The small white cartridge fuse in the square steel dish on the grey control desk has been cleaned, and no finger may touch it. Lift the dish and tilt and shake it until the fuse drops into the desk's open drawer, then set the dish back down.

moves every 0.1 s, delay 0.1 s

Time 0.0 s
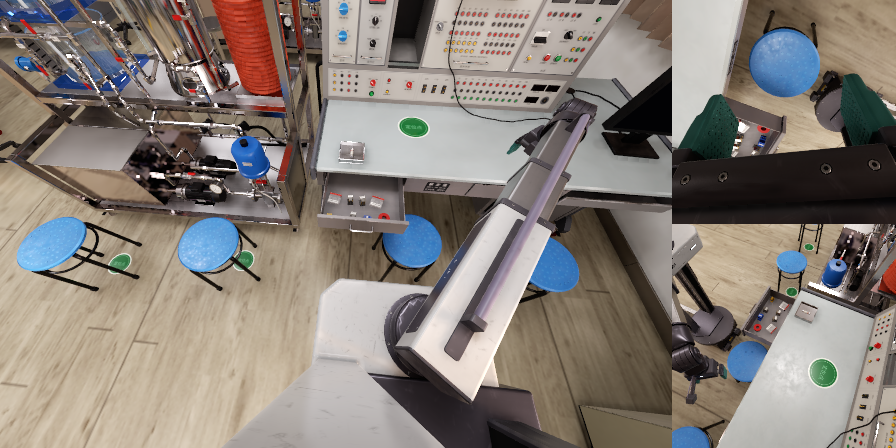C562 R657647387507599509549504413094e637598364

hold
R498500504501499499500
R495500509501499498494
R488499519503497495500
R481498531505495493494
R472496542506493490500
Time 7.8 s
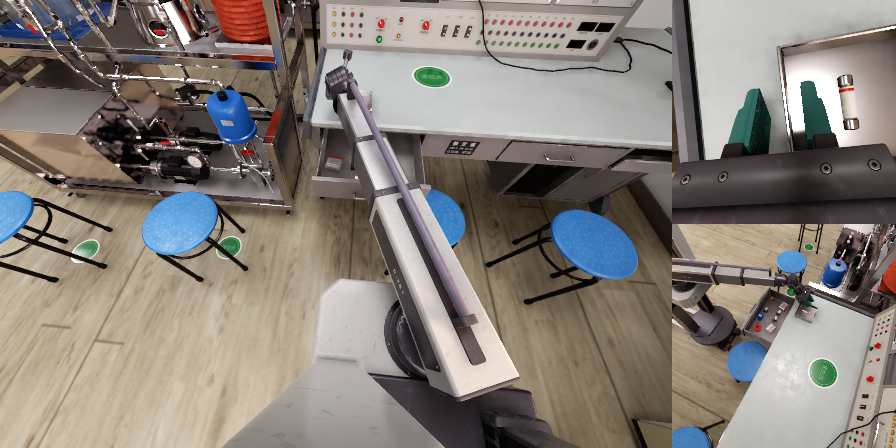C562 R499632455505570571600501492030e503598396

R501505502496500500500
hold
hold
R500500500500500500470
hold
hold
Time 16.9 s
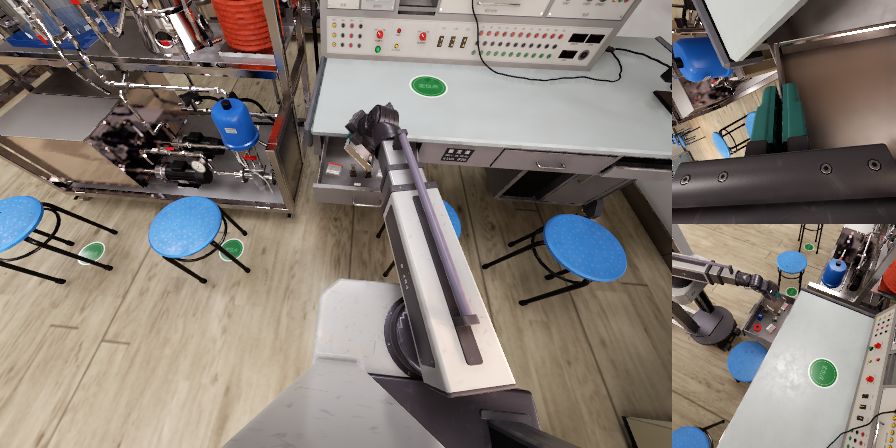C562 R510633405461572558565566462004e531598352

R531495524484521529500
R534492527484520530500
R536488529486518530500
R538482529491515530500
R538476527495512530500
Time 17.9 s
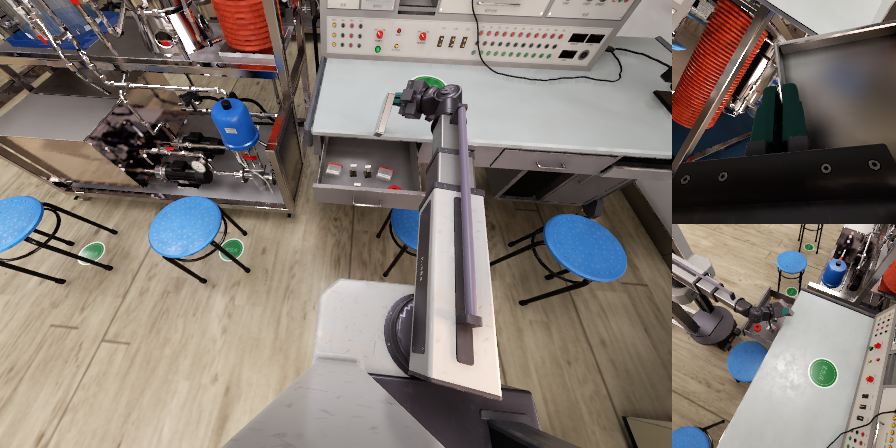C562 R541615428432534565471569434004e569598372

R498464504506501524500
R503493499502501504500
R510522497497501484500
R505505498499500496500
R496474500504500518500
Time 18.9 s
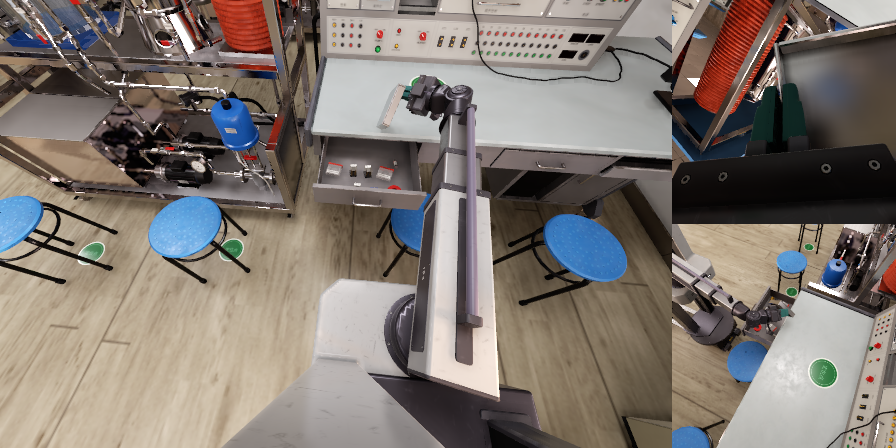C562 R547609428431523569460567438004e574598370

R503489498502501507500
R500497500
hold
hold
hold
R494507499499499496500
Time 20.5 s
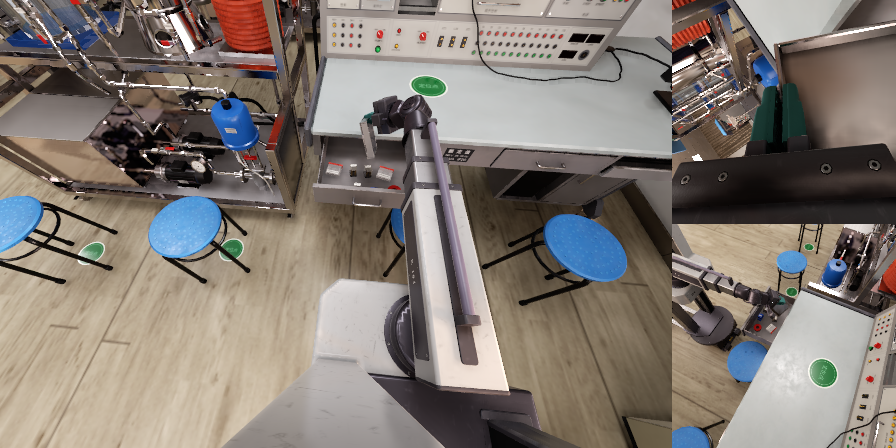C562 R518627412449559563541581458004e540598355

R469516479508484468500
R472516485506485468500
R475514491505487468500
R480511499505489468500
R483507505505490468500
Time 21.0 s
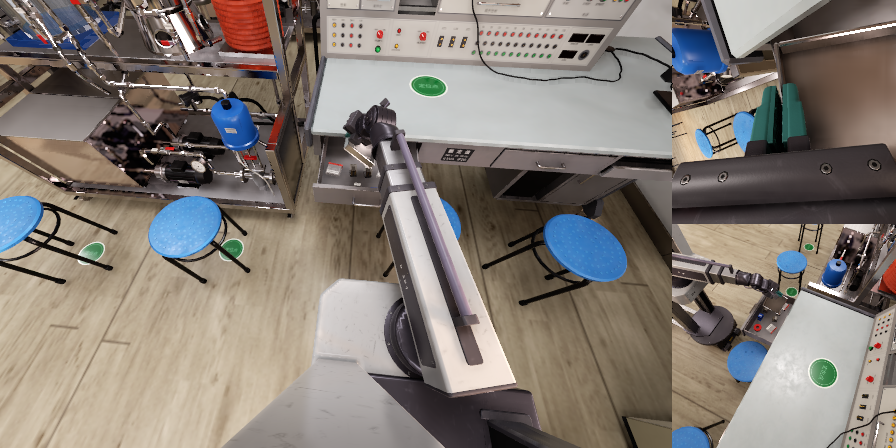C562 R504634404471573561586548484004e521598349

R488503515505492472500
R491499525505494477500
R495498539504497483500
R497497550503500489500
R498498560502501493500
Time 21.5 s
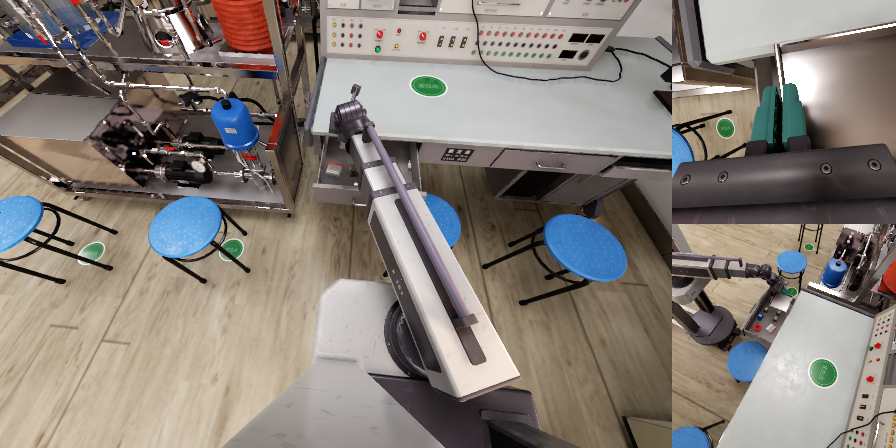C562 R499635416495575566599510497004e508598363

R499498564502502496500
R500498565501502497500
R501499561501502497500
R502498552501502497500
R502498542501501497500
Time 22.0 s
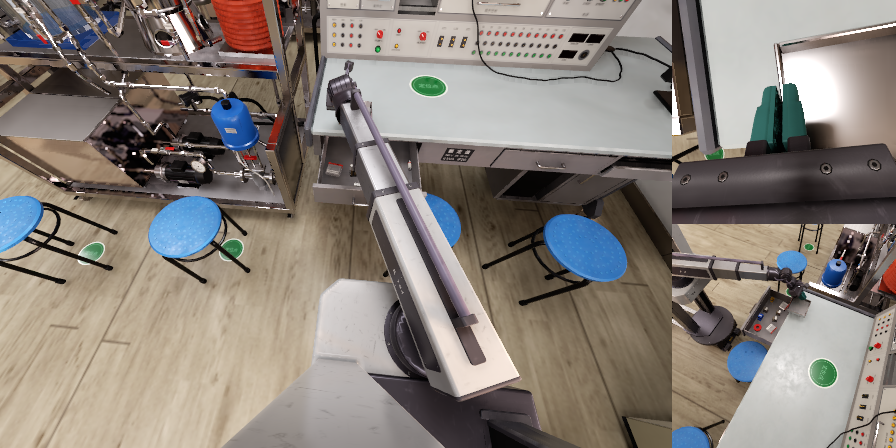C562 R498634447502574567600503494004e503598392

R502498524501501498500
R501499510
hold
hold
hold
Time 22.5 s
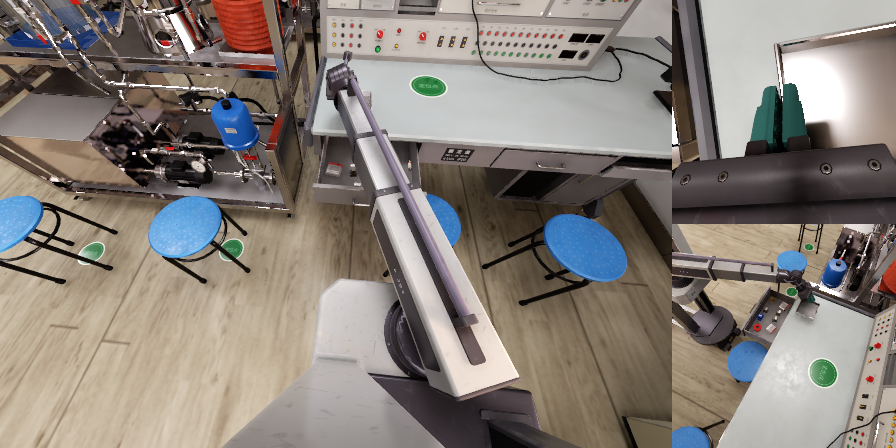C562 R499634455504573568600500493004e503598398

R500502500
R500509500e500509500
R500518500e500517500
R500523500e500523500
R500523499e500524499
R500517499e500518499
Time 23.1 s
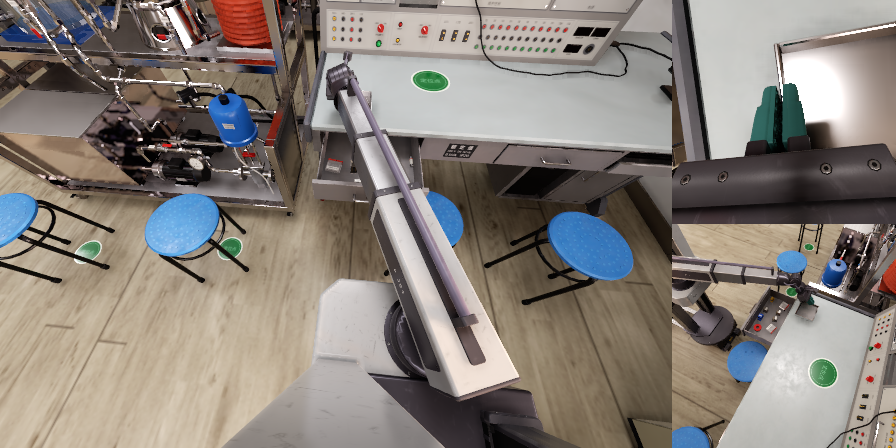C562 R499634455504573568600501493004e503598398

Re500509500
R500502500
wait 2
R500500500500500500526
R500501500
hold
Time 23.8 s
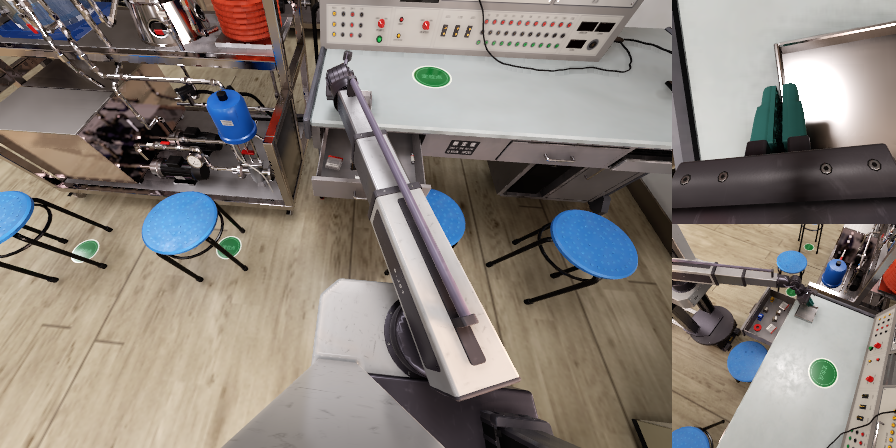C562 R499634455505573568600500493004e503598398

hold
hold
hold
R500499500
hold
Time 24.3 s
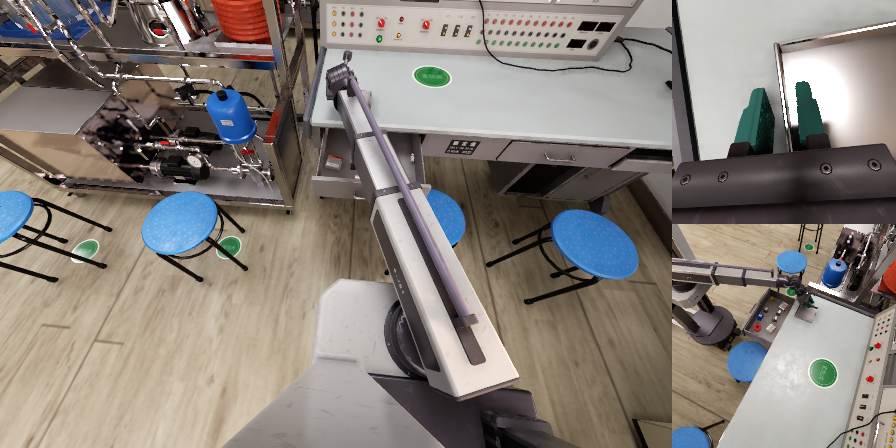C562 R499634455505573568600500493030e502598398

hold
R500497501503500500500
R500492501506500500500
R500486500511500499500
R501482498514500498500
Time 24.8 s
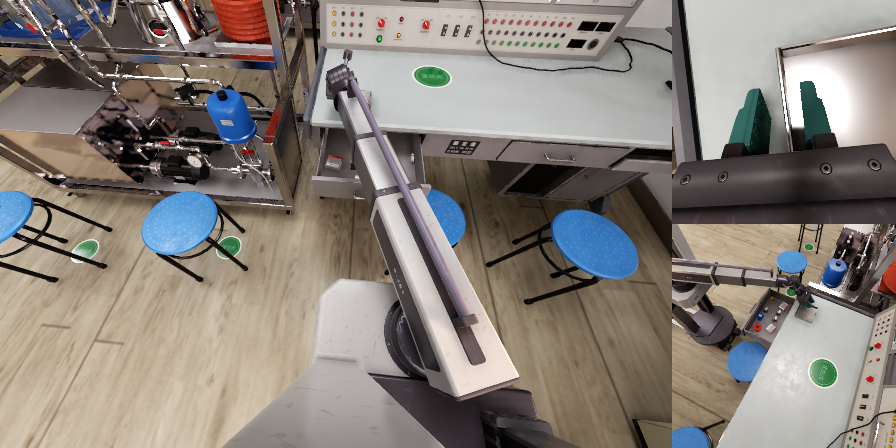C562 R499631455505568573600500493030e503598395

R503481489514500499500
R505484477512500499520
R507489462508500499500
R509494451504500499540
R511498445501500500540
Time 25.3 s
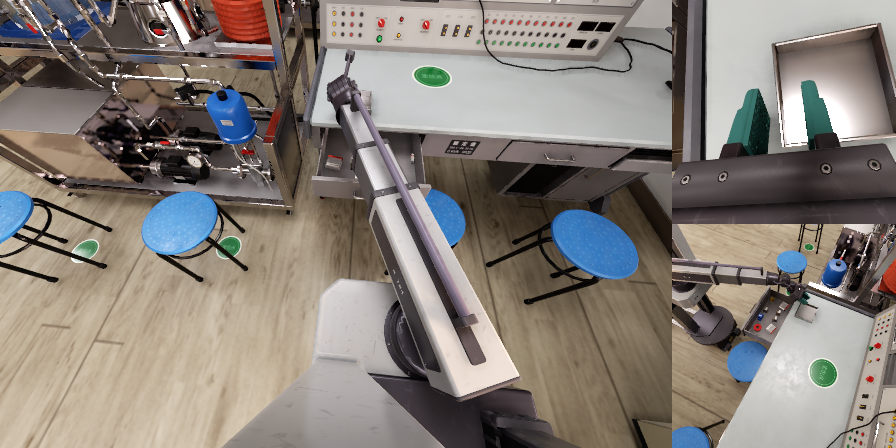C562 R502625439506554584600500493046e505598377

R512500444500500500540
R511500448500500500540
R509500454500500500535
R507500464
R505501477
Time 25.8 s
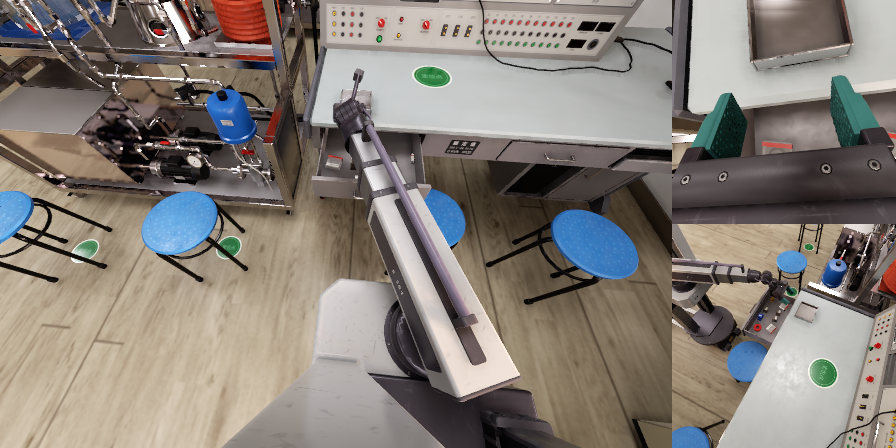C562 R507624418506554584600500493086e511598353

R503501488
R501501495
hold
R500500500
hold
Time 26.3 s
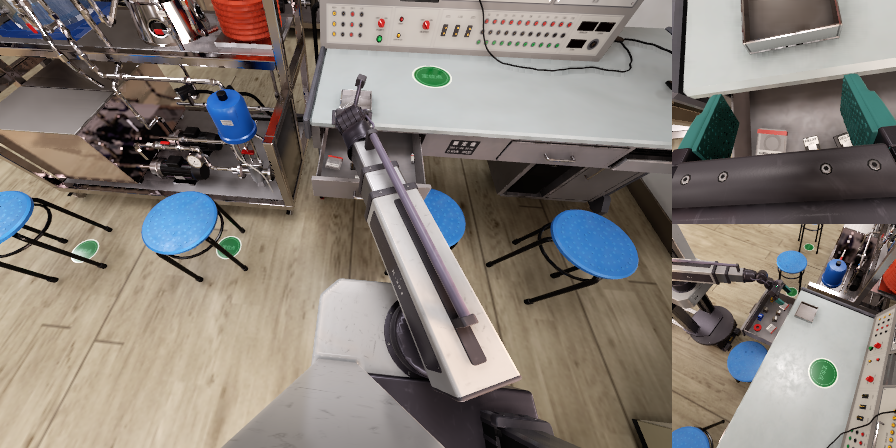C562 R507625415506554584600500493094e512598350

hold
hold
hold
hold
hold
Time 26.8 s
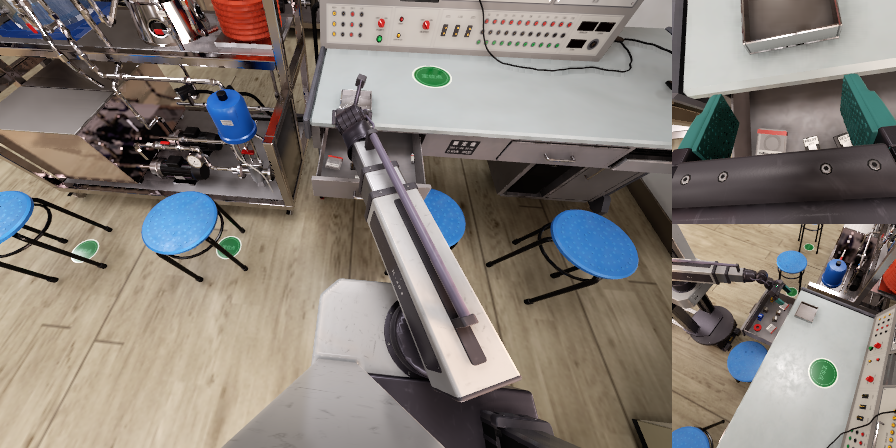C562 R507625415506554584600500493094e512598350

done
